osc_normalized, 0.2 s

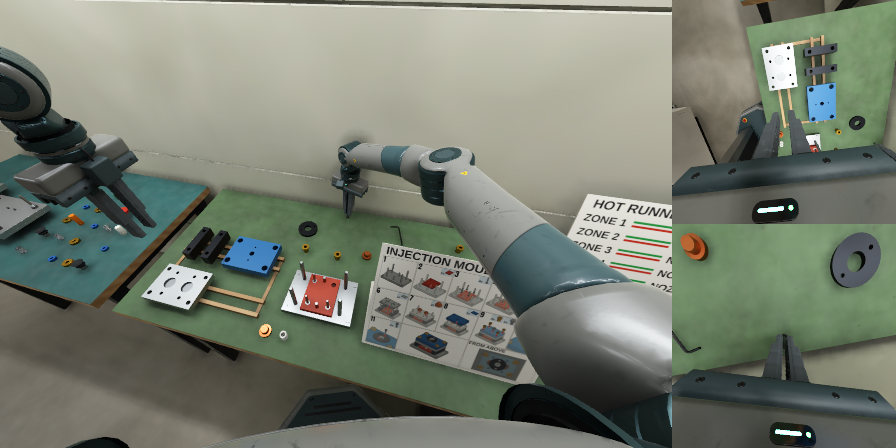R 780 -120 897, 0 0 -100, 64 77 0, 7. L 476 359 1198, 0 0 -100, 94 -33 0, 17. Base. Camera 135 -6 1543, 67 -7 -74, -10 -100 0

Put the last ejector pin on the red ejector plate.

[-0.012, 0.005, 0.073, -0.001, 0.001, -0.007, 1.00, 0.000, 0.000, 0.000, 0.000, 0.000, 0.000, 0.74, 0.000, 0.000, 0.000]
